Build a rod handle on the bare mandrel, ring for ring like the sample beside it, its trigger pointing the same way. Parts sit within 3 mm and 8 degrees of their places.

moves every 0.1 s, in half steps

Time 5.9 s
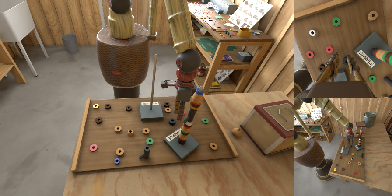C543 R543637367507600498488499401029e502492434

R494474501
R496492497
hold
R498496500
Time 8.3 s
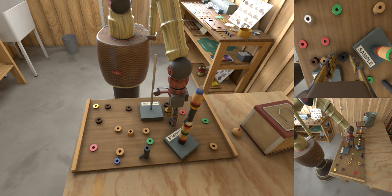C543 R535644365507600501499501400048e500497429

hold
R498498502
hold
hold
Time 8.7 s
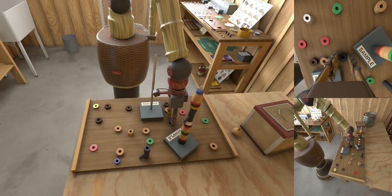C543 R535645365507600500499500400033e500497429

hold
hold
hold
R498472502500500500496
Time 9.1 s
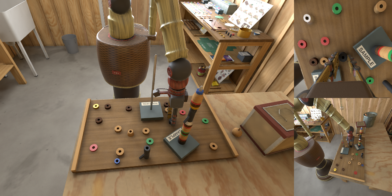C543 R535644365507600501499501400032e500497429

R496444503
R494414503
R493400505500500500500
R493394507
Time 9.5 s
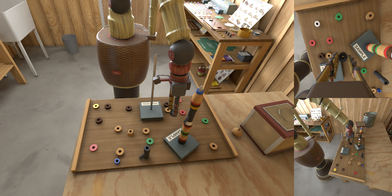C543 R534626365507600499499500400031e496487435

R493394507
R491394507500504500500
R491394509500506500500
R489394511502510500500
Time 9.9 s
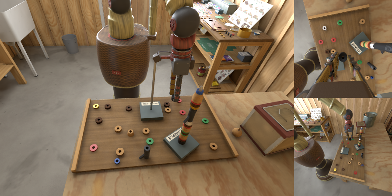C543 R532604367507600499496499400031e491475445

R488394514502514500500
R486394516502518500500
R484394518500520502500
R477398523500520502500
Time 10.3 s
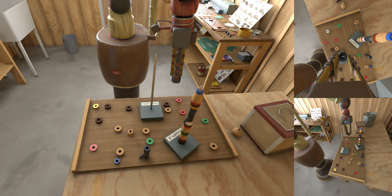C543 R529581370507600498482499402031e486465456

R471400526502518500500
R463404527502518500500
R453410528502518500500
R447418529502516502500
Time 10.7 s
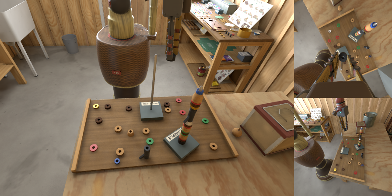C543 R521562376508600497469500405031e479457468

R447430529500512502500
R458450522
R472468514502502500500
R483482506
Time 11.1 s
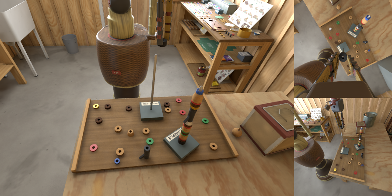C543 R513552380507600498465500406031e474453476

R488490504
hold
hold
hold
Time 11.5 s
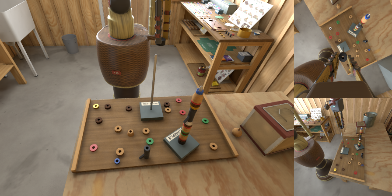C543 R512552380507600498465500406031e473453476

hold
hold
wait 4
R489518508
R479538511
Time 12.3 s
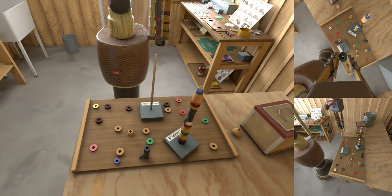C543 R512554380507600498465500406031e473453476

R483544510
R491536505498502500500
R496528503
R499522504
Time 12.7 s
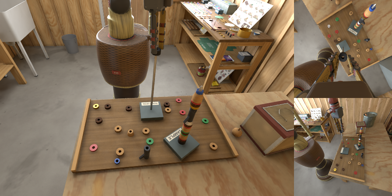C543 R509563381507600497465500406031e473454475

R499520504
R497522504
R496534503497500496500
R496548503497500490500
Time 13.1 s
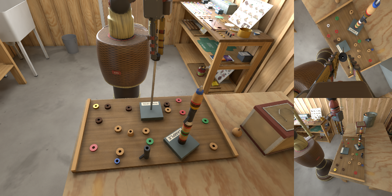C543 R509569381508600497465500406032e474455473

R496572503493500479500
R494590503488500469500
R493600505485500466500
R493602505486500468500
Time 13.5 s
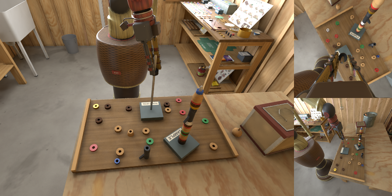C543 R509588381527596491465501406032e471459470

R495602505491500479500
R494604503495500491500
R496606503
R498606502
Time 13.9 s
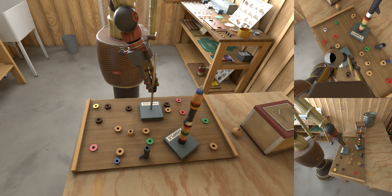C543 R508611382537592487465501406031e471468459

R498606502
R499600504
R497582504
R498558502
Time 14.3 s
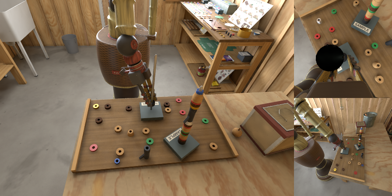C543 R508633382537592487465500406032e473482448

R498536502
R498522502500500500512
hold
R498500502
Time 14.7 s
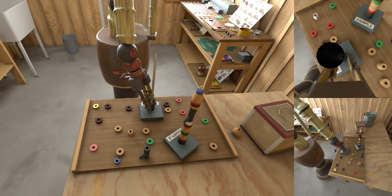C543 R508639382537592487465500406031e473486445

hold
hold
hold
hold
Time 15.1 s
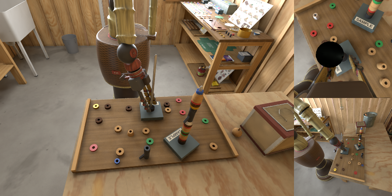C543 R508639382536592487465500406044e473486445

hold
R481480511501500504500
R460462519503500508500
R439454526506500517503
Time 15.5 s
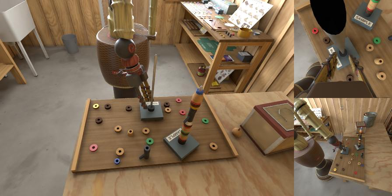C543 R502635384532594488465500406044e472482447

R423460528510500529500
R415482513512500533500
R417506497512500531500
R434520490509500523503
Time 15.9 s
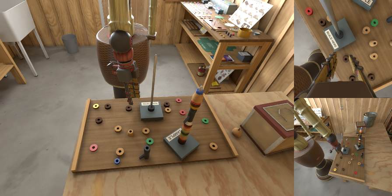C543 R485633386512599496465500406044e470475445

R457518494506500515503
R478512499501500510503
R490506503499500504503
R497502504
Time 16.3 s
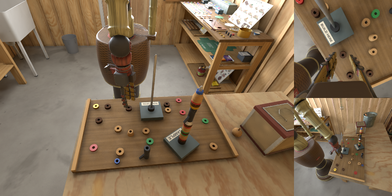C543 R481636385507600497465500406047e470477441

hold
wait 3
R498496502
hold
hold
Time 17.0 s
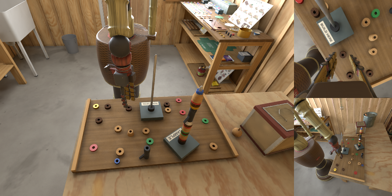C543 R481636385507600497465500406047e470477441

hold
R499514504
R499530504
R499538504
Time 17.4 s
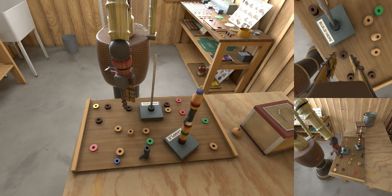C543 R481641385507600497465500406047e470480439

R500534502500502500500
R499526504
R498516502500500500480
R498508502
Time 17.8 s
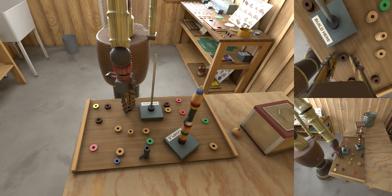C543 R481646385506600498465500406047e471484435

hold
R498498502
hold
hold
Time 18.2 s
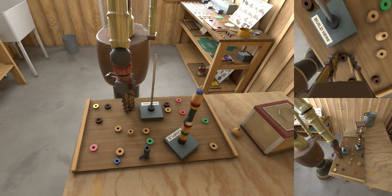C543 R481647385506600498465500406031e471484435

hold
hold
hold
R500472502500500500495
R503444504
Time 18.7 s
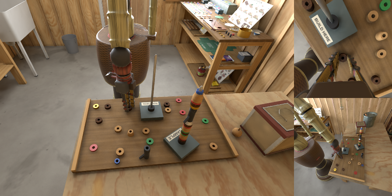C543 R481645385506600498465500406030e471483436

R504416503
R507400507
R508392503
R509392505
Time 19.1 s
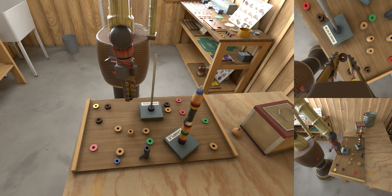C543 R483625386506600497465499406030e470471449

R511392505
R511392505
R513394504
R515394504
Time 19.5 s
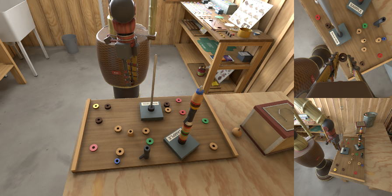C543 R485602387506600497465500406030e469460463

R517394504
R521394503
R526394501
R534396498
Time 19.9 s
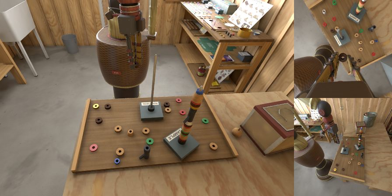C543 R490580387506600497465500406030e469454476

R543402490
R553412485
R560424482
R564434480
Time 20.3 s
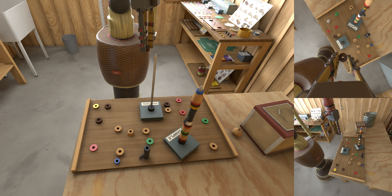C543 R501561384506600498465500406030e470452479

R550452483
R533472490
R516484496
R506488497
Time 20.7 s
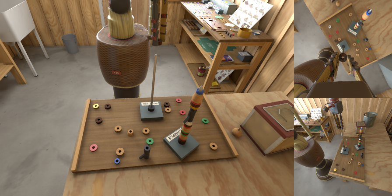C543 R510554381506600498465500406030e473452477

R502494500
hold
hold
hold
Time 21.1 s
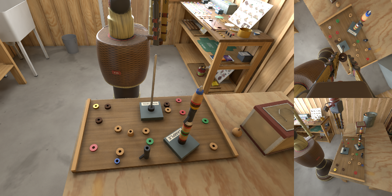C543 R510554380506600498465500406030e473452476

R495520507
R491542507
R491546505
R496534503
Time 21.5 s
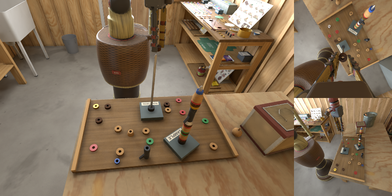C543 R509561381507600498465500406030e473453475

R499528504
R499522504
R496518503
R496518503498500498500
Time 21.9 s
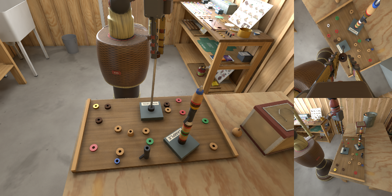C543 R509567381506600498465500406030e474454473

R496530503497500494500
R496544503494500489500
R497566504491500479500e494506483
R497582504488500471500e489512477
